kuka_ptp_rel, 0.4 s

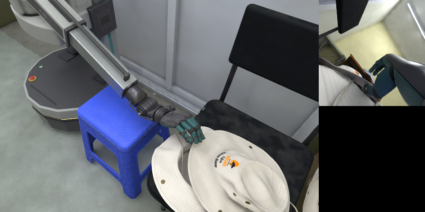R joints -85 70 302 1 33 -13, 127 962 598, 21 89 -39, -13 42 90, 35, tips 15 23 122, 21 72 123, 4 73 123, -12 73 120, -27 73 107. Torso joints 349. Camera 514 1105 1278, -49 -38 -78, -61 79 0

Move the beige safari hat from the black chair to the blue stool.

PTP_REL {A1 0.02, A2 0.26, A3 9.3, A4 -0.03, A5 -0.25, A6 0.03}
GRIP(35.1)
